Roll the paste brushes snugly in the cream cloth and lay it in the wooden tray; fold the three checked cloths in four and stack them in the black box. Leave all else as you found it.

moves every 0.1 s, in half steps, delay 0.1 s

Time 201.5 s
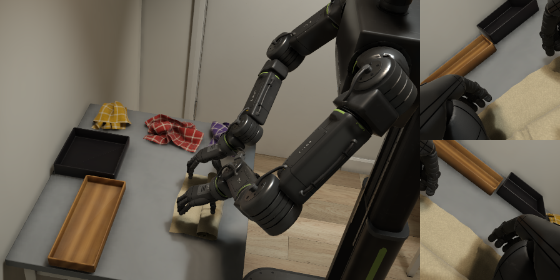C538 R525761537497599488401499514071t512498604i517581605m503581605r489581602l477582589e579688602 L521761505500599512599501487072t513503605i518418605m503418605r490418602l477420590e552678433

R539502494 L539502496
R526506497 L526504499501500506500
R516508498 L516508500
R510512499 L512512499
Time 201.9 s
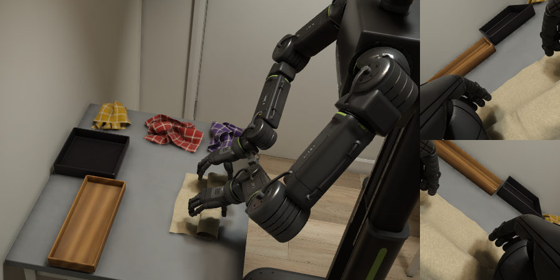C538 R532761536492599489401493513075t512495604i518583605m503583605r489583603l477583588e583689603 L528761504495599513599507487074t513504605i518417605m503417605r490417602l477420590e555680431

R508516499 L508518499
R508520499 L508522499
R508524499 L506524501
R506528501 L506526501
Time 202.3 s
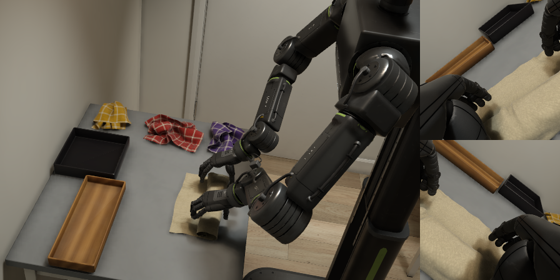C538 R533764536492599488401493513075t512495604i518583605m503583605r489584603l477583588e584690603 L529764504494599513599507487074t513504605i518417605m503417605r490417602l477420590e557682432

R504530500 L504530498
R504532500 L504532498
L504524500
R502512500
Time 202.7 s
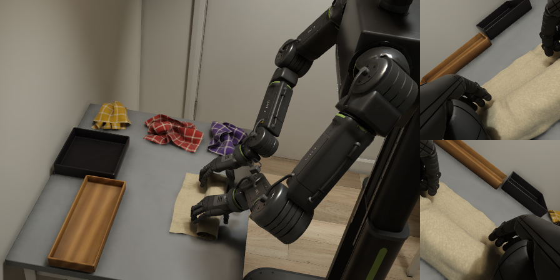C538 R534768536492599488401493513075t512495604i518583605m503583605r489584603l477583588e585692601 L530768504494599513599508487074t513504605i518417605m503417605r490417602l477420590e558684433

R502504500 L502504500
hold
hold
hold
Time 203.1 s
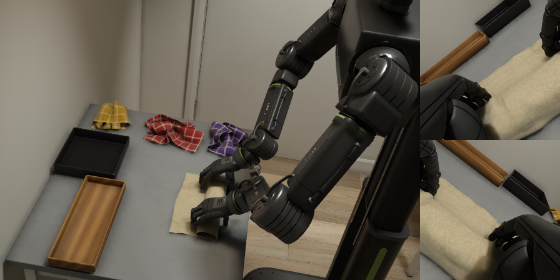C538 R534770536492599489401493513075t512495604i518583605m503583605r489584603l477583588e585692600 L530770504494599513599508487074t513504605i518417605m503417605r490417602l477420590e558685434

Rt500503500i500498500m500499500r500497500l500498501 L502500500500500498500t500499500m500501500r500502500l499499500
R500500500t500509501i500495501m500498500r500495500l500496502 Lt500494501i500503501m500502500r500505500l499501501
R500500500500500498500t500505500i500496500m500495500r500497500 Lt500499500i500502500r500501500
Rt500506501i500497500m500498500r500495500l500496502 L500498500498500498500t500497499i500504499m500505500r500504500l500503501
R500500500500500496500t500501500i500500499m500498500r500499500l500498501 L500498500498500496500t500498499i500503499m500505500r500504500
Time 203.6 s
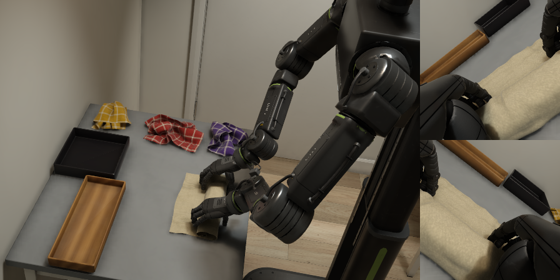C538 R534771536492599489401494513066t512501605i517579606m503581605r489580602l477580590e585692600 L530771504495599513599507487069t513501605i517419606m503419605r490420602l476421590e558685434

Rt500504500i500496500m500495500r500496500l500496501 Lt500497500i500504500m500505500l500504501
R502500500498500496500t500502499i500495500r500496500 Lt500495500i500506500m500505500r500504500
Rm500495500 L500500500500500498500t500494500i500504500m500501500r500503500
Rt500505500i500496500m500498500r500494500l500496500 Lt500488500i500506500m500502500r500506500l500502501
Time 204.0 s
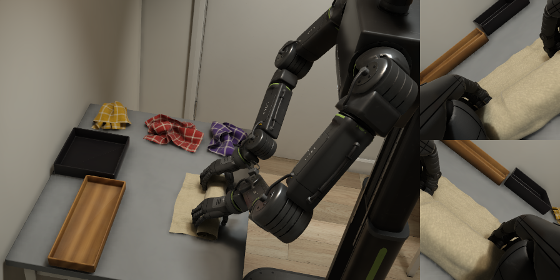C538 R534771536494599489401496513058t513505605i517575605m503576605r489575602l477575591e584692600 L530771504497599513599505487061t513498605i517424605m503425605r490424602l477425591e558684434

R502498500t501514500i500492500m500496500r500494500l500495500 L502500500500500498500t500499500i500501500m500501500r500502500l501500500
Rt501516499i500491500m500495500r500494500l500495500
Ri500492500m500494500r500495500l500496500 Lt500501500i500501500m500503500r500501500l500502500
Rt500507499r500495500l500496500 Lt500496500i500503500m500501500r500505500l500506500
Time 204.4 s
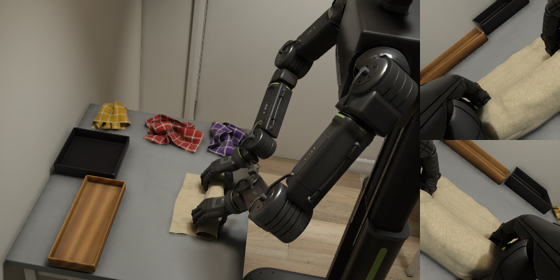C538 R534771536495599488401497513044t513513605i518570605m503570605r489569603l477569592e584692600 L530771504498599513599504487053t513493605i517428605m503427605r490428602l477426592e558684434

Rt500505500i500494500r500494500l500496500 Lt500487499i500507500m500502500
Rt500504500 Lt500500499i500501500r500500499l500499500
Ri500496500 Lt500495500i500504500m500504500r500504500l500502500
Rt500504500i500498500r500497499l500501500 Lt501487498i500508499m500506499r500506500l500504500
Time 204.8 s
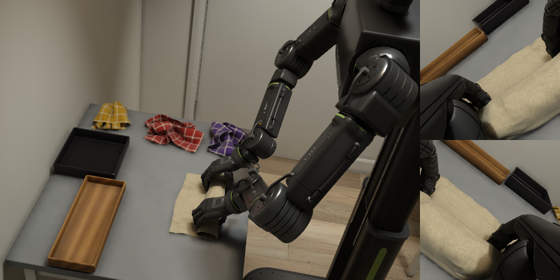C538 R534770536495599488401497513044t513511605i518567606m503568605r489566603l477565592e584692600 L530771504498599513599504487046t513489604i517431605m503429605r490430602l477429592e558684434

Rt500500499m500497500r500499499l500502500 Lt501480497i500511499m500507499l500505500
Rt500508499i500496499m500498500r500495499l500498500 Lt501478496i500512499m500506499r500506500l500503500
Rt501517497i500491498m500496499 Lr500503499l500502500
Rt502524496i500488498m500494499 Lt502477495i500512498m500506499l500502500
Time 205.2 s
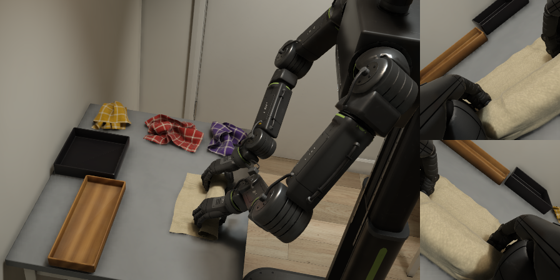C538 R534771536495599488401497513043t513510604i518566605m503567605r489566602l477564592e584692600 L530771504498599513599504487043t512489604i518434605m503432605r490432603l477435592e558684434

Ll500502500
Rr501497500
Rt501524495i500488498l500499500 Lm500507499
Lt502476495l500502500
Li500512498
Ri499487498
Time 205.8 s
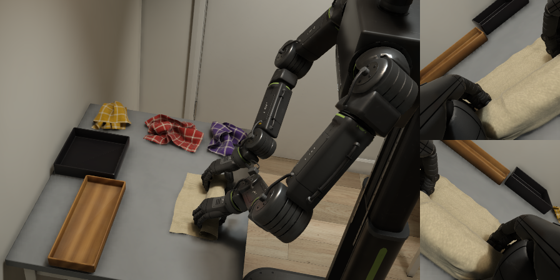C538 R534771536495599488401497513042t513511605i518567605m503567605r489566603l477562592e584692600 L530771504498599513599503487043t512488604i518434605m503432605r489432602l476437592e558684434

Rm500493498
Li499513498
Ri500487498
hold
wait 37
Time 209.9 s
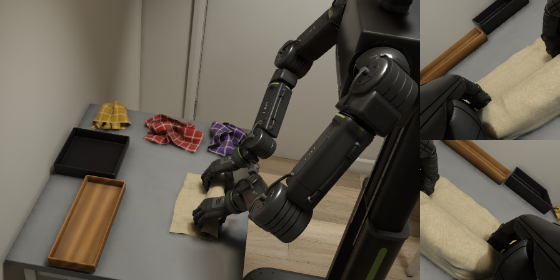C538 R534770536495599488401497513042t513511605i518566605m503567605r490566603l477562592e584692600 L530771504498599513599503487042t512488604i517434605m503432605r489432602l476437592e558684434

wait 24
R502498500501500506500t502523495
R504498500501500510500t501522496i500488498m501494499r500497499e502502498
R504496498503500514500t501521496
R504496498502500516500t501520497i500489499m500494499
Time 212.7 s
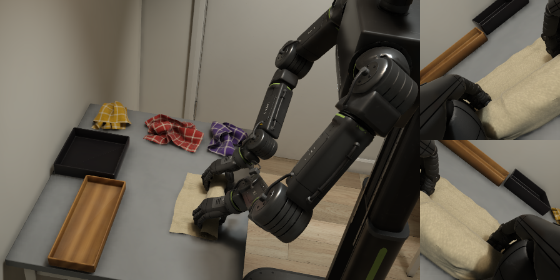C538 R534770536492599488401494512042t513511605i518567605m503567605r490566602l477562592e585692600 L530771504498599513599503487042t512488604i517434605m503432605r489432602l476437592e558684434

R504494498502500518500t501519497r500498500
R504496500502500518500l500499500
R506496501502502518500r500498500 Ll501501500
R506498501502502518500 Lm500507499
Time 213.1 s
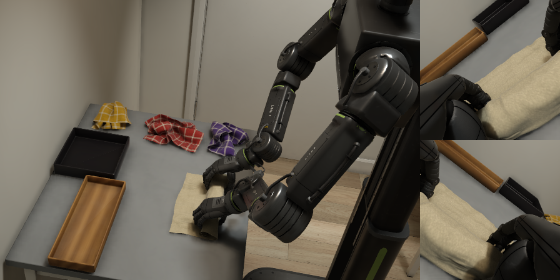C538 R534770536483598490402484512042t513512605i518566606m503567605r489566602l477562592e586693600 L530771504498599513599503487041t512488604i517434605m503433605r489433602l476437592e558684434

R506496501502500518500t501518497
R506496499502500518500t501518497l500499500
R506498501502500518500t501511498i499495499l500498500
R504500500502500518500t500506499r500499500l500498500
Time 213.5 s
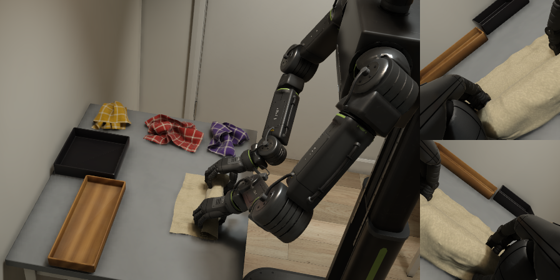C538 R535768536474596491404475512029t513521603i518559605m503566606r489564602l477561592e589694599 L530771504498599513599503487041t513488604i517434605m503434605r489433602l476438592e558684434

R504500500502500518500t500504500i500499500m500493499l500498500 Lr500502500
R506500499502500518500t500505499i500498500m500494499r500499500
R506498499502500518500t501506499i500497500m500496500r500499500l500497500 Lt501476495r500502500
R506496501502500516500t501507499i500496500m500496500r500498500
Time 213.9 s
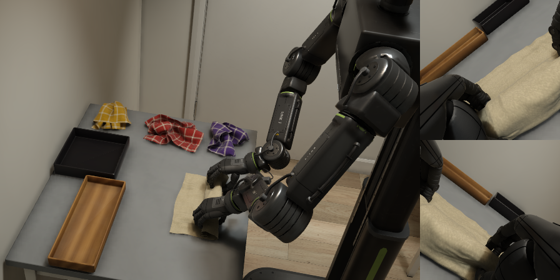C538 R535768536465593492407466512020t512525603i517557604m503560604r490563602l476559592e591695598 L530771504498599513599503487041t513488605i517434605m503434605r489434602l477438592e558684434

R504496500503500512500t501507499i500495499m500496500l500497500 Lr500502500
Rt501509498i500493499m500496500r500498500l500497500
Rm500495499r500498500l501497500
Rt501510497i500493498l501497500
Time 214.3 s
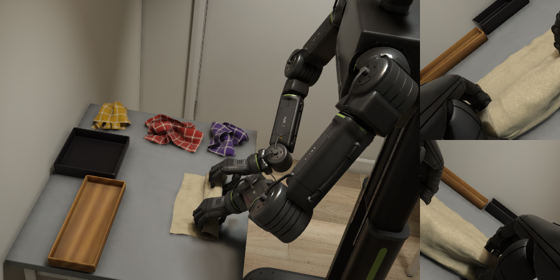C538 R535768536459591493409460511016t513527603i517555605m503557605r490561602l476555592e592696597 L530771504498599513599503487041t514487605i517434605m503434605r489434602l477438592e558684434

Rt501511497i500492498m501495499r500498500 Li500514498r500502500l500501500
hold
Rr500498500l500499500
Lr500503500
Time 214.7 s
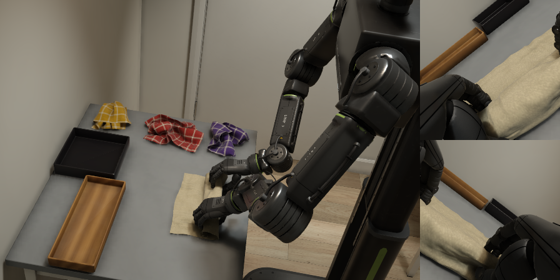C538 R535768536459591493409459511016t513527604i518555605m504556605r490559602l477552592e592696596 L530771504498599513599504487040t514487605i517434605m503434605r489434602l477439592e558684434

Rt501510497l500499500
Rt501509498r500499500
Rt501508498i500494499
Rt501507498r500499500
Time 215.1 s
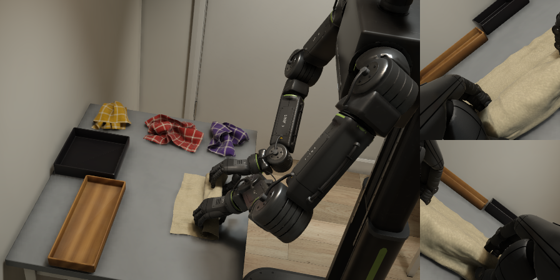C538 R535768536459591493409460511016t513527604i518555605m504556605r490557602l477551592e592696596 L530771504498599513599504487040t514487605i517434605m503434605r489435602l477439592e558684434

Rt500506498l500499500
Rt500505499i499496499m500497499
Rt500503499
Ri500497499
